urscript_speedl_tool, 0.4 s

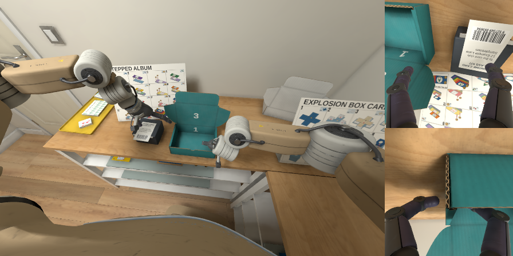R 113 542 347, 3 81 58, -99 -5 11, 29, tips 0 -24 130, 0 22 131. L -175 440 395, 21 93 29, -98 21 5, 126, tips 0 75 146, 0 -74 146. Base. Head 12 50. Camera 573, 0 77 64, 100 0 0

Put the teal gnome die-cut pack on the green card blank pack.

speedl(in_tool([-0.062, -0.011, -0.133, -0.44, 0.57, 0.28]), a=5) # right
rq_move(115) # right
set_thumb([0.000, -0.038, 0.037]) # right
set_index([0.000, 0.044, 0.040]) # right
speedl(in_tool([-0.096, 0.207, -0.004, -0.53, -0.26, -0.35]), a=5) # left
rq_move(0) # left
set_thumb([0.000, 0.000, 0.000]) # left
set_index([0.000, 0.000, 0.000]) # left
set_base([0.000, 0.000, 0.000])
set_head([0.00, 0.00])
